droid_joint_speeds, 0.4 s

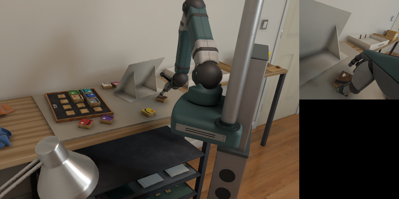R joints 58 42 136 -49 45, 345 -389 62, 55 -8 -83, -4 -100 7, 45, tips 15 6 124, 16 88 125, 6 43 74. Torso joints 660. Base. Camera -82 1109 708, 29 -86 -41, -93 -35 8

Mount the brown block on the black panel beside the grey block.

[0.01, 0.11, -0.03, -0.09, 0.19, 0.53, 0.000, 0.000, 0.000, 0.000, 0.000, 0.000, 0.000, 0.000, 0.000, 0.000, 0.000, 0.000, 0.000]
